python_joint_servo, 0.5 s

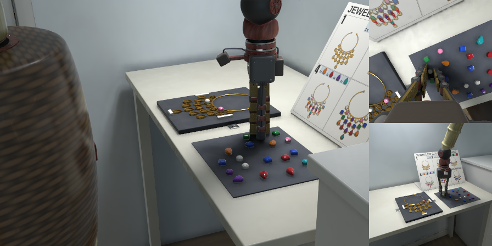R joints -13 47 35 74 0 24 42, 619 134 806, 0 0 -100, -49 -87 0, 19. Torso joints 373. Camera 57 -674 1246, 39 83 -39, 89 -44 -6
arm.servo_j([-0.223, 0.818, 0.611, 1.290, 0.000, 0.415, 0.737])
arm.gripper.move(0.019)
torso.move(0.373)

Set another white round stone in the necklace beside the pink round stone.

arm.servo_j([-0.224, 0.819, 0.612, 1.289, -0.007, 0.413, 0.749])
arm.gripper.move(0.000)
